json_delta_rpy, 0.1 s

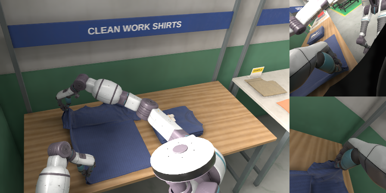R 1042 -234 154, 4 1 -100, 91 42 5, 0, tips 21 50 154, 28 66 156, 6 62 156. L 631 39 78, 0 0 -100, 60 80 1, 0, tips 21 -48 155, 32 -62 155, 5 -62 155. Base. Camera 49 607 1262, 34 -70 -62, -87 -49 8

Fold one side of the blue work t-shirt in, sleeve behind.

{"right": {"position": {"x": -9.5, "y": -10.7, "z": 4.7}, "rotation": {"roll": 0.3, "pitch": 0.0, "yaw": 0.8}}, "left": {"position": {"x": -3.7, "y": -4.2, "z": 1.5}, "rotation": {"roll": -0.2, "pitch": 0.4, "yaw": -0.5}}}
